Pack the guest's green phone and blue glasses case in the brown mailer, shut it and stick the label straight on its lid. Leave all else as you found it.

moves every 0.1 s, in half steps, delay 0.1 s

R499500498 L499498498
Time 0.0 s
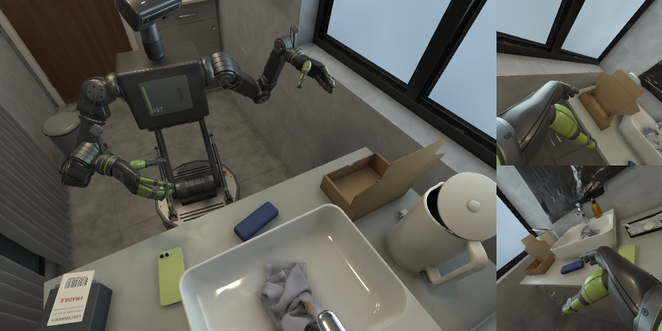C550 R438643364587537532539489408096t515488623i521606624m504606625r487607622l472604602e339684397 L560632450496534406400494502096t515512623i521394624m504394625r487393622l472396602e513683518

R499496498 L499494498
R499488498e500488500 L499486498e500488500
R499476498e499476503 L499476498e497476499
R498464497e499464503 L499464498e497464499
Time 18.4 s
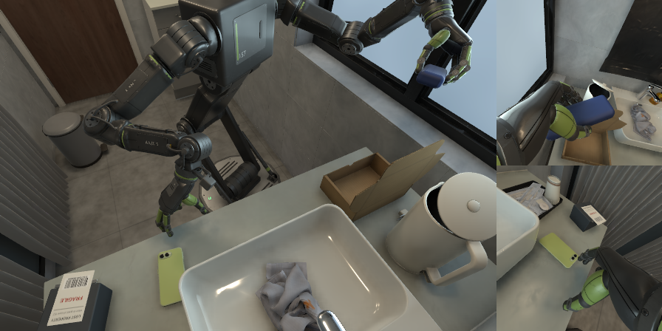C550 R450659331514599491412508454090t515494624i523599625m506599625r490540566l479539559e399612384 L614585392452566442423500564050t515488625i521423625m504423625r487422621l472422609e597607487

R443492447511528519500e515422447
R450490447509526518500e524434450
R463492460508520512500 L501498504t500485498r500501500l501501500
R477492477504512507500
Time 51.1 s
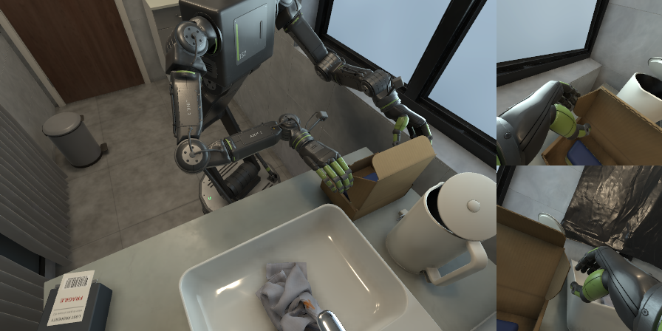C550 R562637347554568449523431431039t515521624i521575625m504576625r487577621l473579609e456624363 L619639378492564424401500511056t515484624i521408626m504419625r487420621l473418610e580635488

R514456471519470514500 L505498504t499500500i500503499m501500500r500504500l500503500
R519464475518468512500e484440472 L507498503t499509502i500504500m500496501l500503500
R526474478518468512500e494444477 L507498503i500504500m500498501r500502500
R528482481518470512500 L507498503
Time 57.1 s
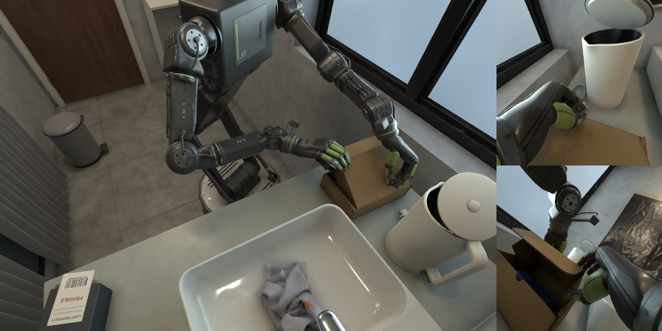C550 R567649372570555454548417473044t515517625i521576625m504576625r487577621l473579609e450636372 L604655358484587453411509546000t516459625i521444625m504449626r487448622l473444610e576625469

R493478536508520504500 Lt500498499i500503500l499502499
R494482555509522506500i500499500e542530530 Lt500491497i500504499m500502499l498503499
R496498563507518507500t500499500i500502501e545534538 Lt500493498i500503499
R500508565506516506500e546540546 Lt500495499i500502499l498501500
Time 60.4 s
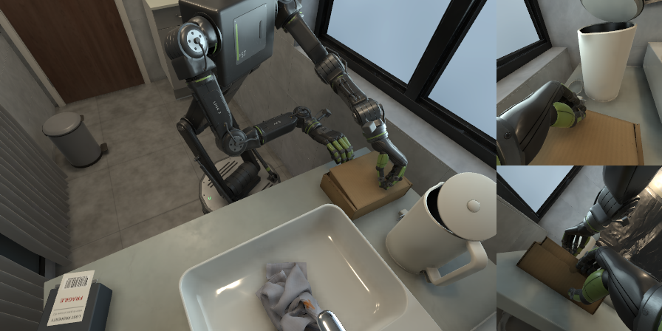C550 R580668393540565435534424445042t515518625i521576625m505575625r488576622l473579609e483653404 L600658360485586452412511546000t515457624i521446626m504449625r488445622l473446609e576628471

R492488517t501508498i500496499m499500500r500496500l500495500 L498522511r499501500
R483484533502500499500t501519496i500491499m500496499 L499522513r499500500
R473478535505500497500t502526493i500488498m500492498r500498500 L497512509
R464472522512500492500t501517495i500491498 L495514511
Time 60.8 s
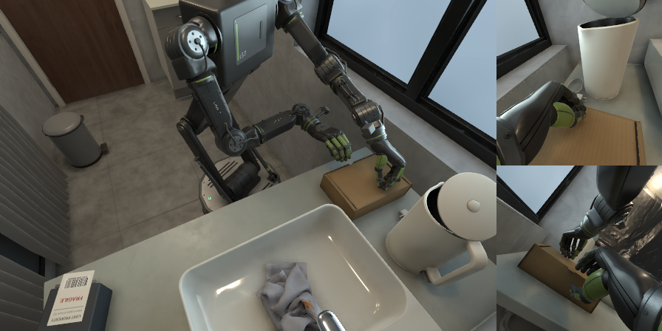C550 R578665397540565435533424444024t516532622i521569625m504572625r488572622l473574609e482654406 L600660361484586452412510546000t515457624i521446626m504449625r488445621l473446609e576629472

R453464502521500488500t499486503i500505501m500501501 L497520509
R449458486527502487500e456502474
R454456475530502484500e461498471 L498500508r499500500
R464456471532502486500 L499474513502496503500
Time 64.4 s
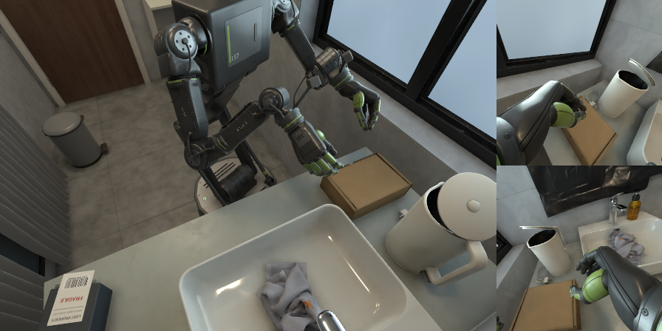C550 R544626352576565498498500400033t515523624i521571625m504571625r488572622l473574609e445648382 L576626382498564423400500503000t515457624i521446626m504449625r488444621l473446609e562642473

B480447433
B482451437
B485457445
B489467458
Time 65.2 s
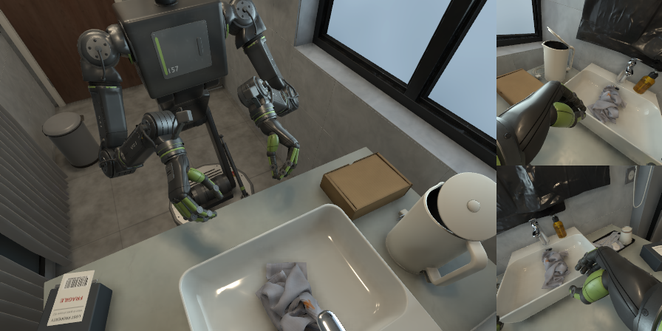C550 R478625326574564478472500404033t515523624i521571625m504571625r488572622l473574609e399648381 L516625347479565427404500528000t515457624i521446626m504449625r488444621l473446609e533642443

hold
hold
hold
hold
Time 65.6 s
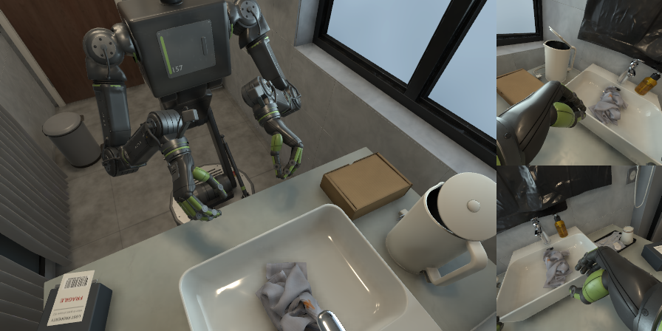C550 R480626326573564478472500404033t515523624i521571625m504571625r488572622l473574609e398648381 L518626347478564426404500528000t515457624i521446626m504449625r488444621l473446609e533642443

L501498502
hold
hold
R460508498488502511500
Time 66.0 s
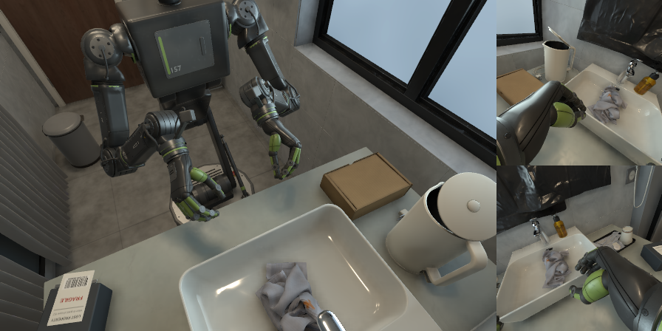C550 R479626326573564478472500404033t515523624i521571625m504571625r488572622l473574609e398648381 L517626347478564426404500528000t515457624i521446626m504449625r488444621l473446609e533642443

R421518493478502522500
R405522491473502525500
R408522492473502525500e399492522
R410524491473504525500e399484525
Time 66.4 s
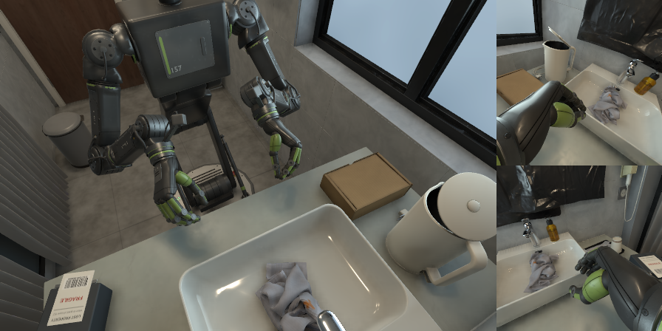C550 R463630324563570467472481406033t515523624i521571625m504571625r488572622l473574609e379648385 L517626347478564426404500528000t515457624i521446626m504449625r488444621l473446609e533642443

R411524490473504525500e400478531
R412524491473504525500e405474537
R411522493473504525500
R411524493473502525500
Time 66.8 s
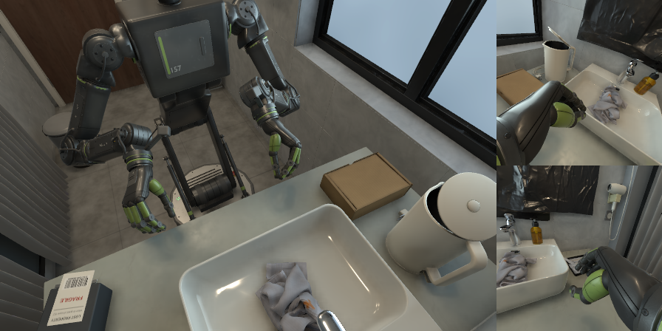C550 R443636321548573450475457413033t515523624i521571625m504571625r488572622l473574609e357642393 L517626347478564426404500528000t515457624i521446626m504449625r488444621l473446609e533642443

R411524493473502525500
R411524493473504525500e427456546
R412524491473504525500e437458547
R412526491473504525500e450462551
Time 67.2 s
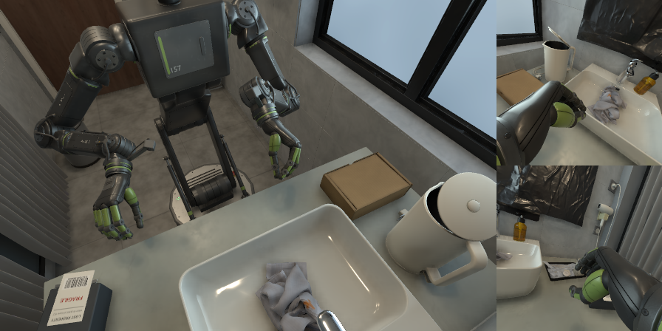C550 R423641318533569435483437424033t515523624i521571625m504571625r488572622l473574609e341632404 L517626347478564426404500528000t515457624i521446626m504449625r488444621l473446609e533643443

R412526491473504525500
R412526491473504525500
R412526491473504525500e480488552
R418524493475504524500e486492543
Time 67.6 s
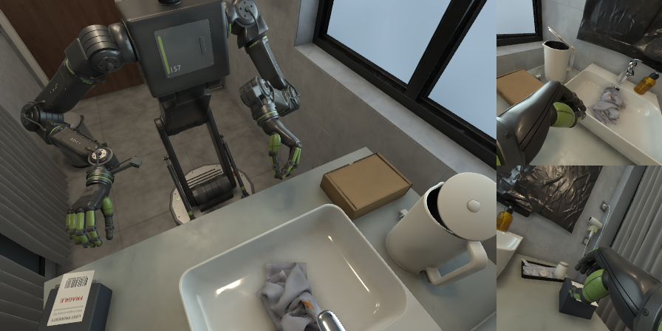C550 R403647315519560422495421438033t515523624i521571625m504571625r488572622l473574609e334627416 L517626347478564426404500528000t515457624i521446626m504449625r488444621l473446609e533642443

R428520493478504522500
R452512496486502514500
R476506500491500508500
hold
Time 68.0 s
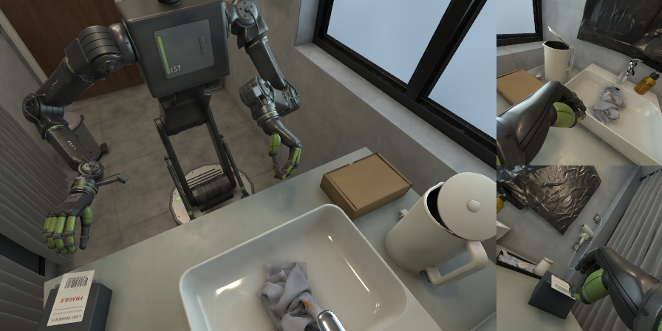C550 R389651313510551414505414449033t515523624i521571625m504571625r488572622l473574609e333627421 L517626347478564426404500528000t515457624i521446626m504449625r488444621l473446609e533642443

R498498501
hold
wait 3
R502496503
R502494503
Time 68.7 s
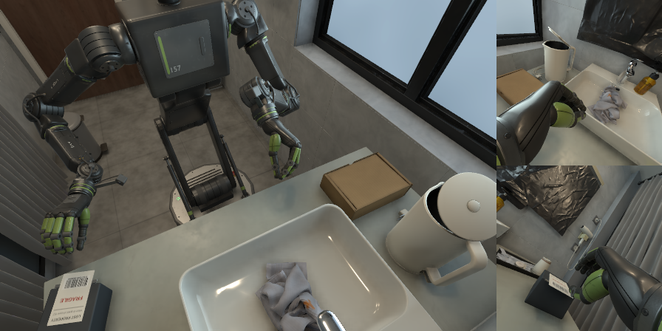C550 R388651313509550414506413450033t515523624i521571625m504571625r488572622l473574609e333627421 L517626347478564426404500528000t515457624i521446626m504449625r488444621l473446609e533642443

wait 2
R501498502
hold
R499510498492502498500
R498534494476502497500
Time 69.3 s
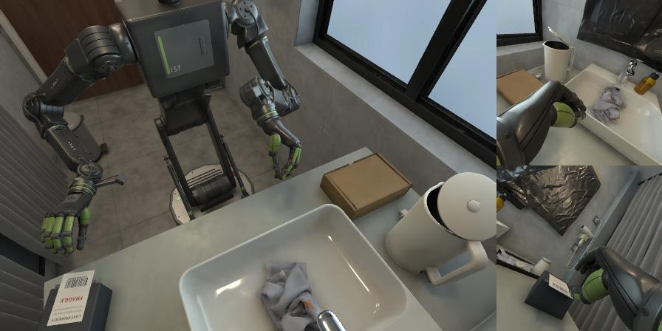C550 R388651313509549414506413451033t515523624i521571625m504571625r488572622l473574609e334628421 L517626347478564426404500528000t515457624i521446626m504449625r488444621l473446609e533642443

R502550492468500495500
R503552491466500496500
R504540485473500499500
R507524478486498500500
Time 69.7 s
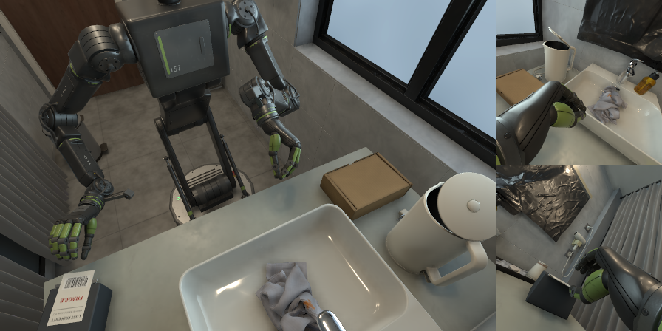C550 R388661310509529405502404472033t515523624i521571625m504571625r488572622l473574609e343639417 L517626347478564426404500528000t515457624i521446626m504449625r488444621l473446609e533642443

R507508471494498499500
R504502466
R502500474
R502498489
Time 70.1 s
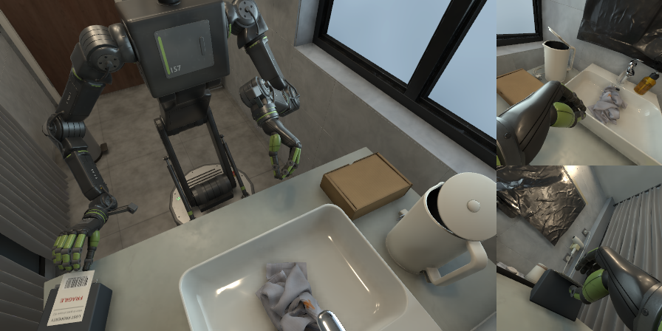C550 R389664303510524403502403476033t515523624i521571625m504571625r488572622l473574609e347642412 L517626347478564426404500528000t515457624i521446626m504449625r488444621l473446609e533642443

hold
R499496503
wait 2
Rt500505500i500496500m500495500r500495500l500495500
R502498499
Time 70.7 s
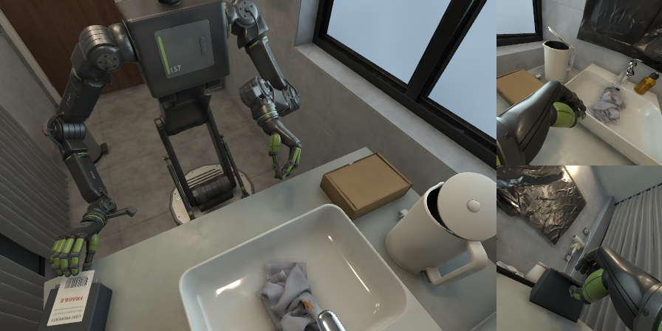C550 R389664302510524404502403476033t515523624i521571625m504571625r488572622l473574609e347642412 L517626347478564426404500528000t515457624i521446626m504449625r488444621l473446609e533642443

R501498497i500495500m500495500r500495500l500495500
R501498497t500503500i500495500m500495500r500495500l500495500
Rt500503500i500495500m500495500r500495500l500495500
Rt500503500i500495500m500495500r500495500l500495500
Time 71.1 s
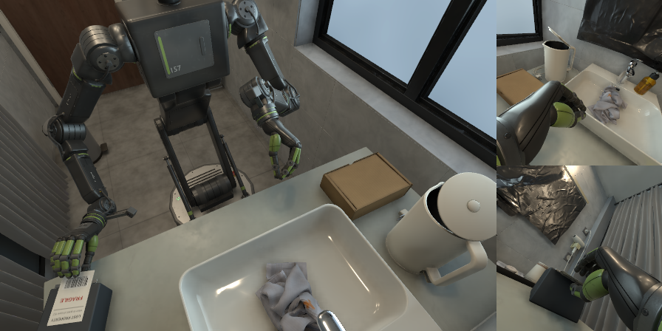C550 R389664301510524404502403476021t515528624i521565625m504564625r488565622l473567609e348642411 L517626347478564426404500528000t515457624i521446626m504449625r488444621l473446609e533642443

Rt500504500i500495500m500495500r500495500l500495500
Ri500495500m500495500r500495500l500495500
Rt500504500i500495500m500495500r500495500l500495500
Rt500504500i500495500m500495500r500495500l500495500
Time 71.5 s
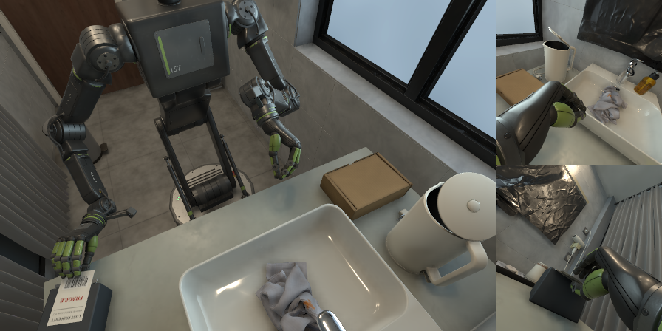C550 R389664301510524404502403476011t515532624i521558625m504558625r488558622l473560609e348642411 L517626347478564426404500528000t515457624i521446626m504449625r488444621l473446609e533642443

Rt500504500i500495500m500495500r500495500l500495500
Rt500504500i500495500m500495500r500495500l500495500
Rt500504500i500496500
R501494502t500504500
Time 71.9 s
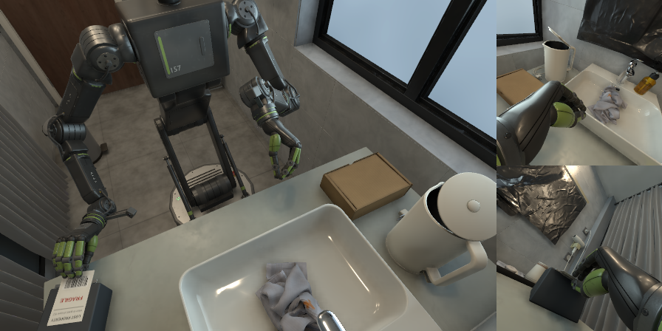C550 R389664301510524404502403476000t515537624i521553626m504552626r488552622l473554610e348642411 L517626347478564426404500528000t515457624i521446626m504449625r488444621l473446609e533642443

R502478506t500505500m500499499
R499458510t500502499i500497499m500498499r500496500l500497500
R499446513501500502500t500507497i500495498m500497498l500496500
R500438514503500501500t501512495i499492497m500496498
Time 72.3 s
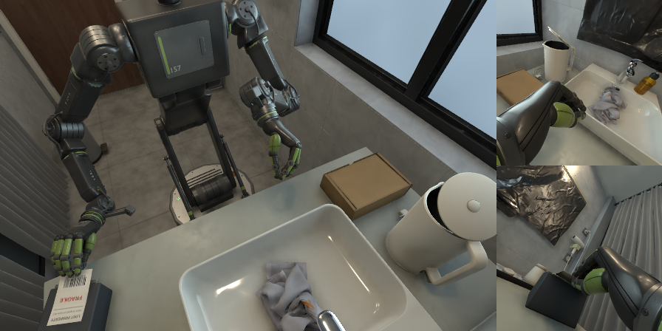C550 R389659302510525404502403475000t515538625i521551626m504551625r487549622l473552610e344639413 L517626347478564426404500528000t515457624i521446626m504449625r488444621l473446609e533642443

R502426511507502500500t502515494i499492497m500496498
R507422507510502501500
R526426502511498502500t501514495
R547434498511498502500
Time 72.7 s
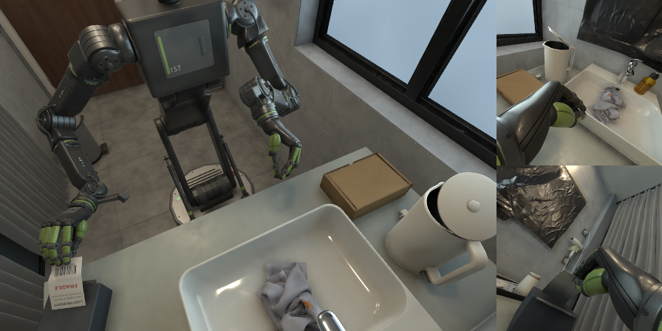C550 R390644304509531405503405469000t515539624i521550625m504550625r488547622l473549609e339635416 L517626347478564426404500528000t515457624i521446626m504449625r488444621l473446609e533642443

R569444495508498502500
R587454490508496502500e529518457
R596458489508494502500e532514440
R598458487508496502500e538512431
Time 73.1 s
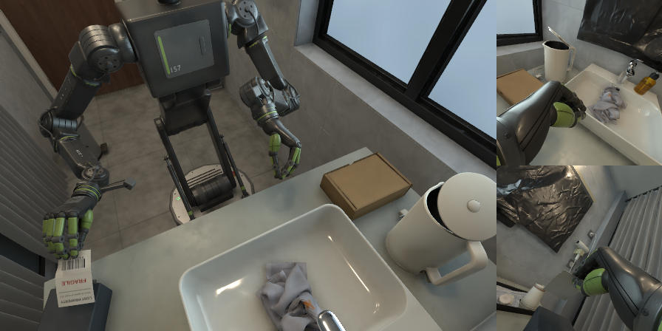C550 R406633302512538408505407462000t515539624i521550625m504550625r488547622l473549609e345638407 L517626347479564426404500528000t515457624i521446626m504449625r488444621l473446609e533642443

R596460489508496502500
R593460488508494502500
R589462489508494502500
R580466490508496502500
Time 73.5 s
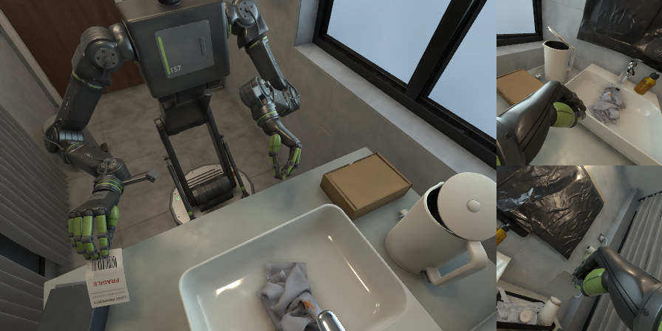C550 R427625299515544411507410457000t515539624i521550625m504550625r488547622l473549609e357641393 L517626347479564426404500528000t515457624i521446626m504449625r488444621l473446609e533642443

R554476495506498501500
R529486500e519498478
R509494503e503494491
Re499498496
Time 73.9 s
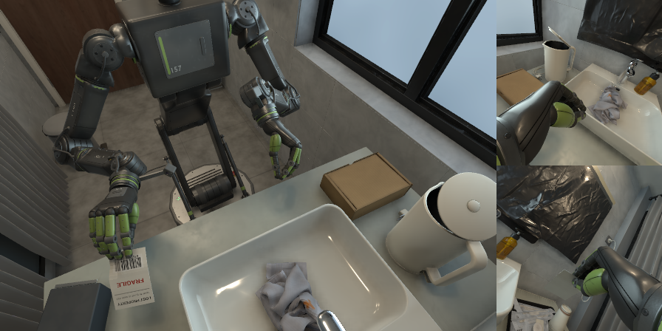C550 R437621298515547413508412454000t515539624i521550625m504550625r488547622l473549609e363641387 L517626347478564426404500528000t515457624i521446626m504449625r488444621l473446609e533642443

R499496503
hold
R501496502 B500501501
B502507506
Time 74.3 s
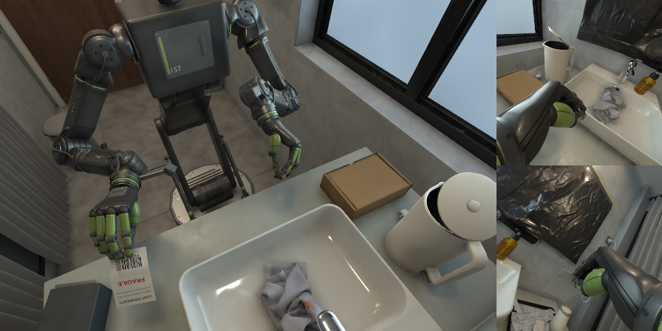C550 R437621298516547413508412454000t515539624i521550625m504550625r488547622l473549609e363641387 L517626347478564426404500528000t515457624i521446626m504449625r488444621l473446609e533643443

B504520516
B506534527
B508547538
B509555545
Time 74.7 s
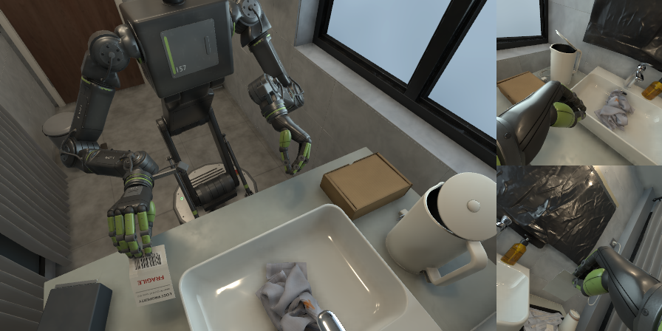C550 R456621300521547414511412454000t515539624i521550625m504550625r488547622l473549609e382642385 L533625354483564425403501522000t515457624i521446626m504449625r488444621l473446609e548643455

B510559547
R494498502500500500500 B510559547
R491498501 B509554544
B508547539
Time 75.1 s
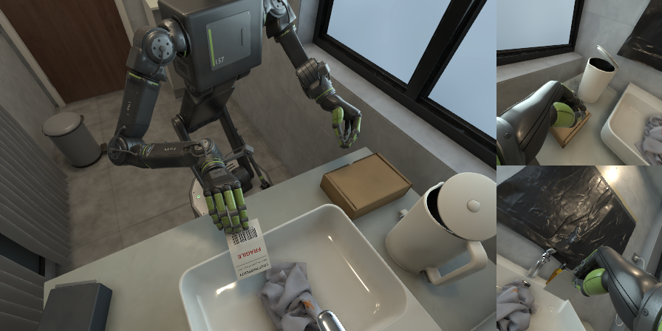C550 R505621314533547418518412457000t515539624i521550625m504550625r488547622l473549609e416641387 L573626378493564424400500508000t515457624i521446626m504449625r488444621l473446609e571643478

B506537530
B504524519
B502509508
hold
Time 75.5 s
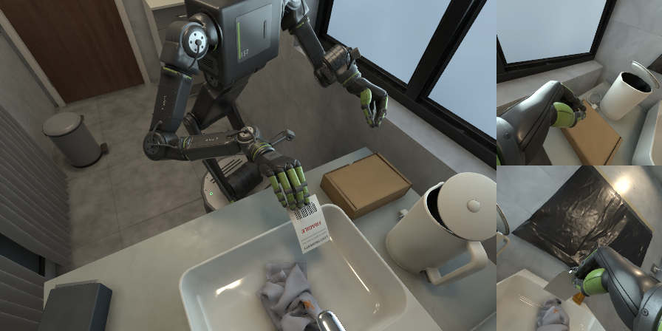C550 R530620325539547421521412458000t515539624i521550625m504550625r488547622l473549609e432641389 L593626395499564423400500501000t515457624i521446626m504449625r488444621l473446609e581643490

Ri499491497
hold
hold
hold
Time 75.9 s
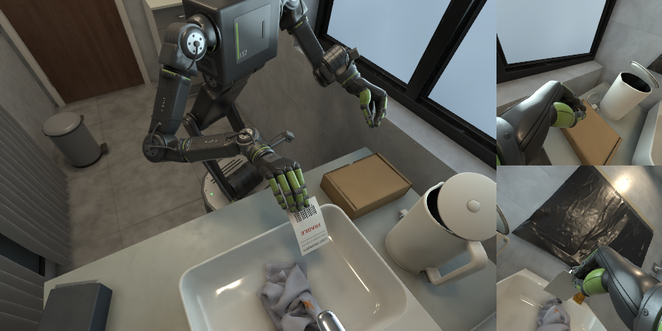C550 R527621323539547421521412458000t515539624i521550625m504550625r488547622l473549609e431641389 L591625392500564423400500501000t515457624i521446626m504449625r488444621l473446609e580643489

hold
hold
hold
hold
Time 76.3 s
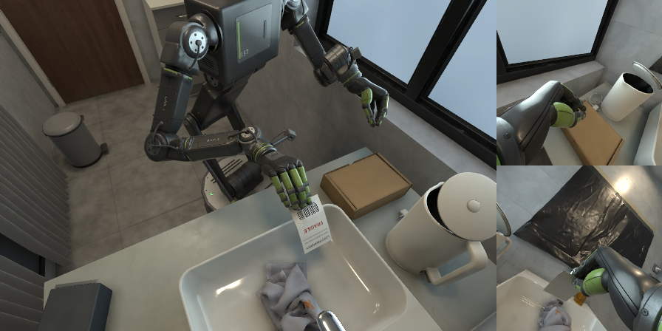C550 R529621324539547421521412458000t515539624i521550625m504550625r488547622l473549609e432641389 L592626393500564423400500501000t515457624i521446626m504449625r488444621l473446609e580643489

R532490529 L518516483509512499500
R565484557 L536536464519524499500
R581486566497502499500e587532514 L546544457523528499500
R580494565e587528519 L545542455522530497500
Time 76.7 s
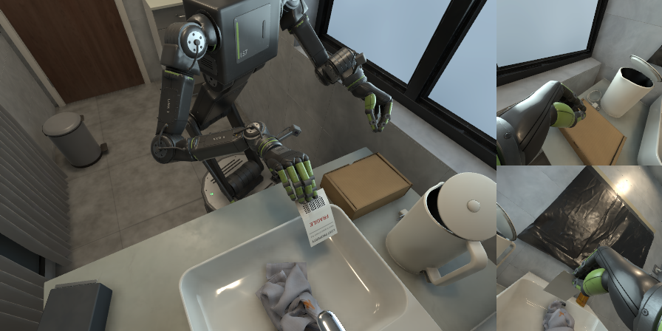C550 R537619331539547421521412458000t515539624i521550625m504550625r488547622l473549609e444646391 L596631388492571430401500512000t515457624i521446626m504449625r488444621l473446609e584639488

R575502565499502498500e583526526 L541542453522530497500
R573508566499502498500e582524532 L539542454524530496500
R572514565e579520536 L539542454522530497500
R574516564e575514536 L539542454522528497500
